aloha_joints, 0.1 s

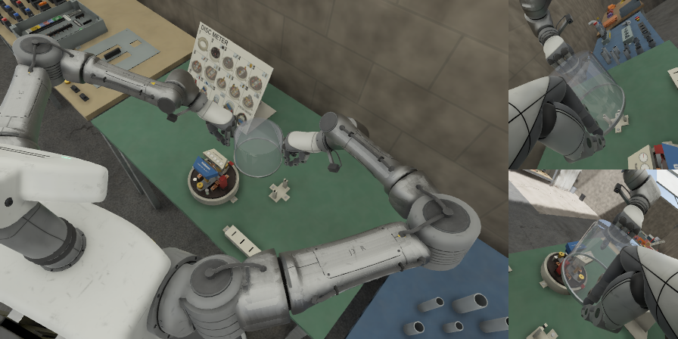R joints 74 72 -81 106 136 -46 -66, 570 -211 232, 0 19 -98, -3 98 19, 0, tips 17 40 134, 20 52 135, 8 44 69, -11 45 65. L joints 80 52 -86 115 97 -28 -16, 562 -2 233, 1 -19 -98, -5 98 -19, 0, tips 17 -40 134, 20 -53 135, 7 -44 69, -11 -45 65. Torso joints 867. Base. Camera 24 -324 1044, 50 21 -84, 39 -92 1
[1.394, 0.911, -1.501, 2.010, 1.691, -0.487, -0.282, 0.00, 0.017, -0.040, 0.134, 0.020, -0.053, 0.135, 0.007, -0.044, 0.069, -0.011, -0.045, 0.065, 1.297, 1.260, -1.415, 1.854, 2.371, -0.800, -1.152, 0.00, 0.017, 0.040, 0.134, 0.020, 0.052, 0.135, 0.008, 0.044, 0.069, -0.011, 0.045, 0.065, 0.867, 0.000, 0.000, 0.000]

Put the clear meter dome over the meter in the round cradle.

[1.409, 0.905, -1.511, 2.021, 1.670, -0.493, -0.254, 0.00, 0.018, -0.043, 0.133, 0.020, -0.056, 0.135, 0.006, -0.047, 0.074, -0.011, -0.044, 0.066, 1.313, 1.260, -1.427, 1.877, 2.352, -0.792, -1.130, 0.00, 0.018, 0.043, 0.133, 0.020, 0.055, 0.135, 0.007, 0.047, 0.074, -0.011, 0.045, 0.066, 0.867, 0.001, 0.000, 0.000]
